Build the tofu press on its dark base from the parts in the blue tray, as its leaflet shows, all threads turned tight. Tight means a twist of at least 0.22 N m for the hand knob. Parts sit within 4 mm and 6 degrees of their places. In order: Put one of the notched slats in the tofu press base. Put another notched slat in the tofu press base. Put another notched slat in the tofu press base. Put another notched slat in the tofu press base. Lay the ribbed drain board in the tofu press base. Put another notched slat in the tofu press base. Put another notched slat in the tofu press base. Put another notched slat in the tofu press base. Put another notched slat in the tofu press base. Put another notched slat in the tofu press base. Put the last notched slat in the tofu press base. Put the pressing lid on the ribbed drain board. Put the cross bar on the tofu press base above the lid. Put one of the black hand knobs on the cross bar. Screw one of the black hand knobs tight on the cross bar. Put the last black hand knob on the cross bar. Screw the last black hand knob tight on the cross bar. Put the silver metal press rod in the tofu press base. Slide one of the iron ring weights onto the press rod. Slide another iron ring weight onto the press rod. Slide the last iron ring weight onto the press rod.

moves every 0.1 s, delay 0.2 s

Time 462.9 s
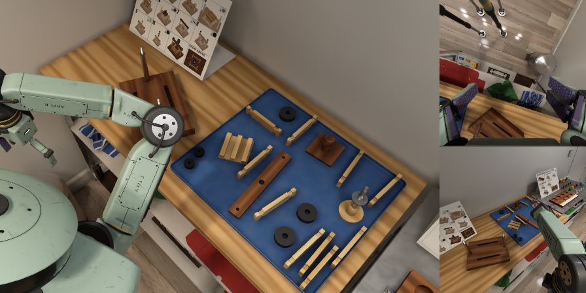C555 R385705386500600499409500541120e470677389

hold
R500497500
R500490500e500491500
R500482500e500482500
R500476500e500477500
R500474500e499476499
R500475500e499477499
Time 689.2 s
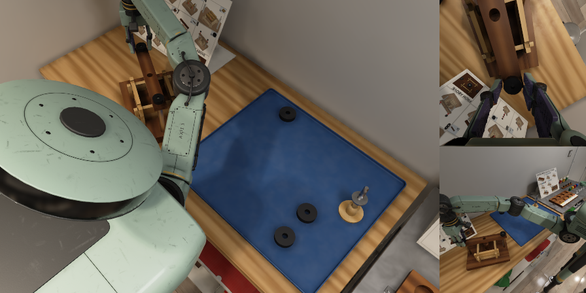C555 R439711498499600500401499489041e485679425

hold
R500500500500500500486
hold
hold
hold
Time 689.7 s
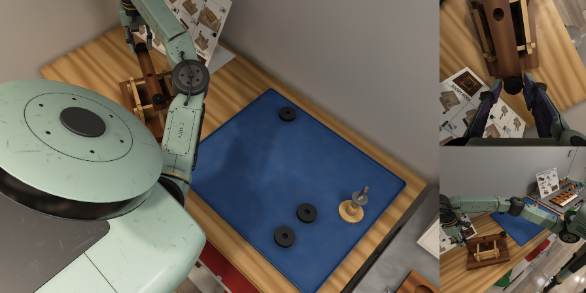C555 R439711498500600500401500487041e485679425

hold
hold
R500500500500504500494
R500501500500522501500
R500501500500542501500
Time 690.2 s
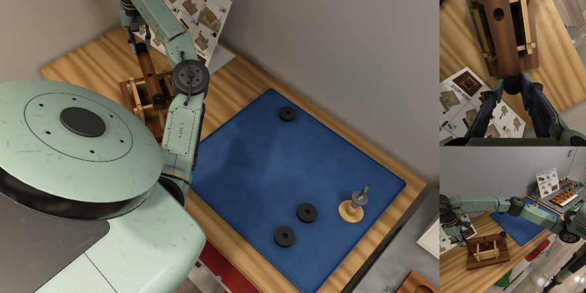C555 R439711498500600500401500487032e485679425

R500501500500553501500
R500501500500556501500
R500501500500555501500
R500501500500555500500
R501501500501554500500
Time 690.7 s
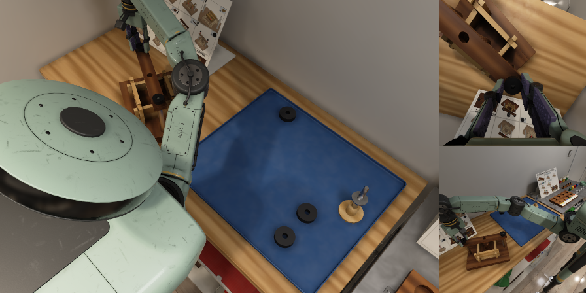C555 R439711498500600500416500554032e485678425

R501501500501556500500
R501501500500556500500
R501501500500555500500e501501500
R501501500500555500500
R501501500500555500500
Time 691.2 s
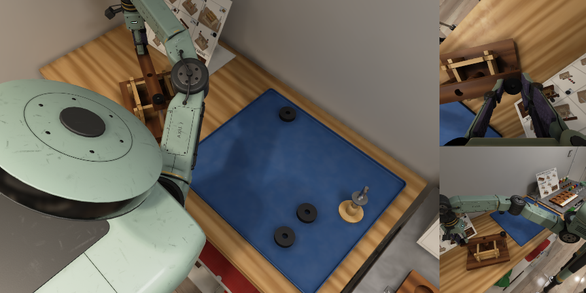C555 R439711498500600500498500600032e485677424

R501501499500556500500
R501501499500555500500
R501501499500554500500
R501501499500555500500
R501501499500555501500
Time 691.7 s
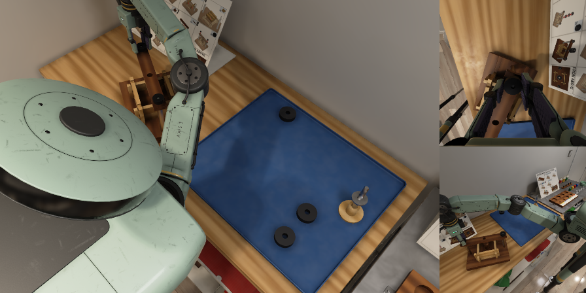C555 R439711498500600500582500557032e485676424

R501501499500555501500
R501501499499554501500
R500501499499555501500
R500501499500555500500
R500501498500556500500
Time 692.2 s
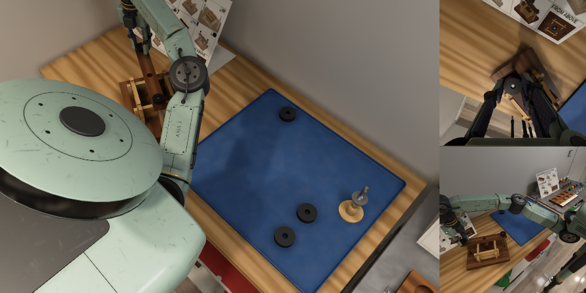C555 R439711498500600500593500462032e485675424

R500501498500554501500
R500501499500554501500
R500501499500554501500
R500501499500555500500
R500501499500554500500
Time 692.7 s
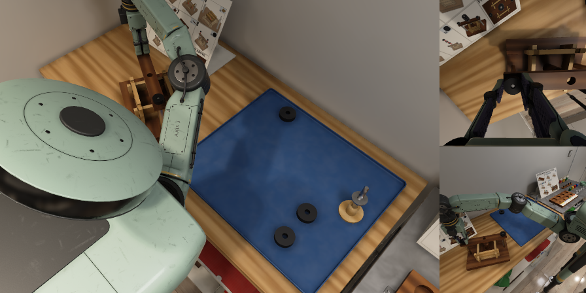C555 R439711498500600500520500402032e485673423

R500501499500551500500
R500501499500533500500
R500501499500513500500
hold
hold
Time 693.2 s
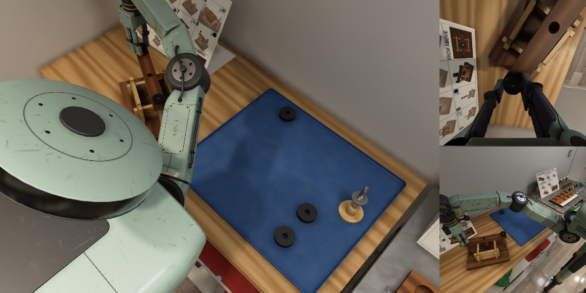C555 R440711498500600500438500422032e484671422

R500501499500500500510
R500501499500500500509
hold
hold
R499500501500496500500
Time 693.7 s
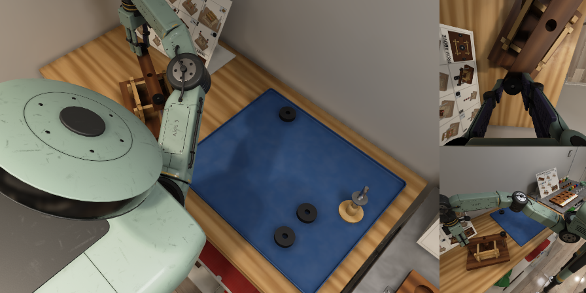C555 R440711498500600500436500423036e485671422

R499500500500478500500
R500499500500458500500
R501499500500448500500
R500500500500445500500
R500500500500445499500
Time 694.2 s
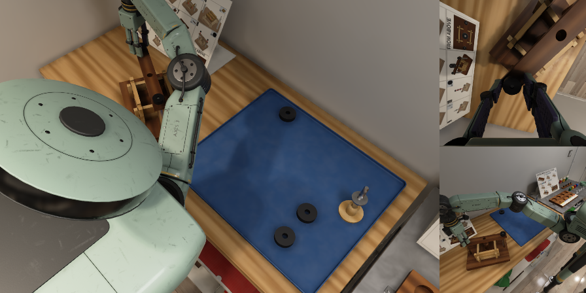C555 R439711498500600500462500408041e485671422

R500500500500445499500
R499500500500445500500
R500500500500444500500
R500500500500445499500
R500500500500445499500
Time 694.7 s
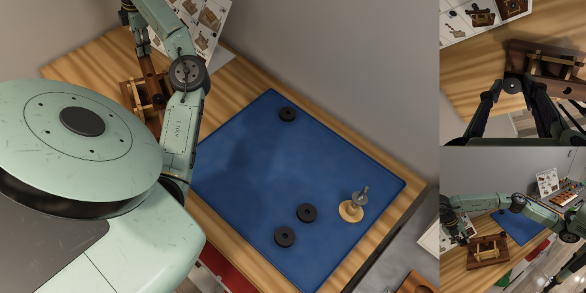C555 R439711498500600500548500412041e485673423

R500500500500446500500
R500500500500444500500
R500500500500445499500
R499500500500446499500
R500500500500446500500
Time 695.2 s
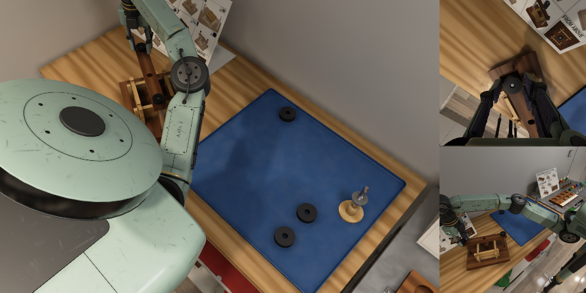C555 R440711498500600500600500502041e486675424

R500500500499444500500
R501500500500444499500
R500501500500446499500
R500500500500445500500
R500500500499446500500
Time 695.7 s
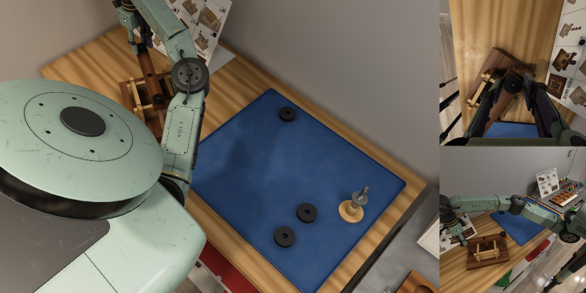C555 R439711498500600500554500584041e485677424

R500500500500445500500
R500500500500445500500
R500500500500445499500
R500500500500446499500
R500500500500445500500
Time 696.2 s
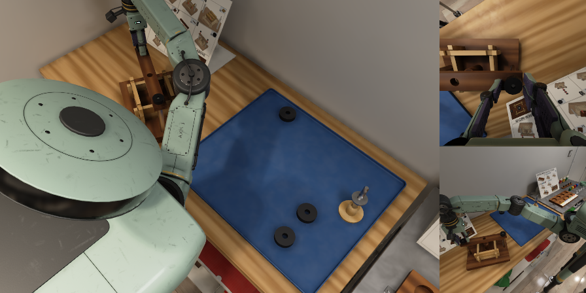C555 R439711498500600500458500591041e486678425

R500500500500445500500
R500500500500445499500
R500500500500449499500
R500500500500467500500
R500500500500487500500
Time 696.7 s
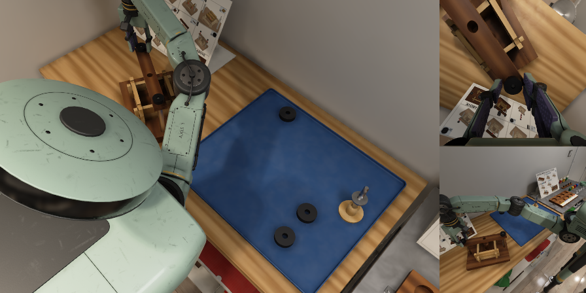C555 R439711498500600500403500526041e486679425

hold
R500500500
R500500500500500500480
hold
hold
hold
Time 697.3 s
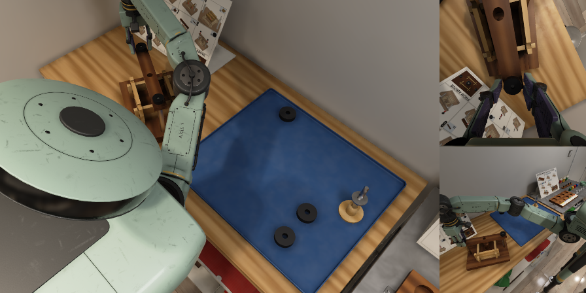C555 R439711498500600500401500486041e485679425

hold
hold
hold
hold
hold
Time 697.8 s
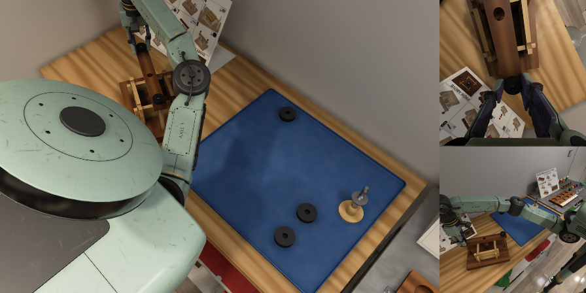C555 R439711498500600500401500486032e485679425

hold
R500500500500504500500
R500500500500523500500
R500501500500543501500
R500501500500553501500
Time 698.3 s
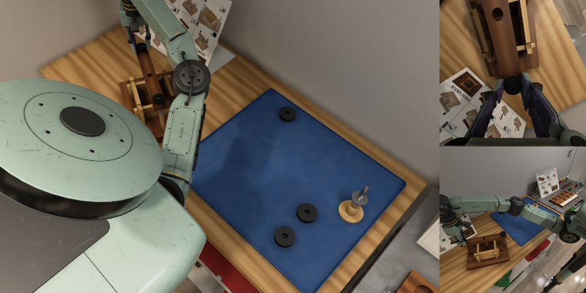C555 R439711498500600500400500492032e485679425

R500501500500555501500
R500501500500555501500
R500501500500555501500
R501501500501556501500
R501501500501556501500e503501500
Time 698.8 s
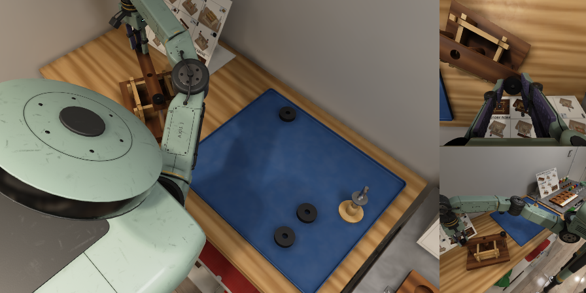C555 R439711498500600500435500576032e485678425

R501501500501557501500
R501501500500557500500
R501501500500556500500
R501501500500556500500
R501501499500556500500
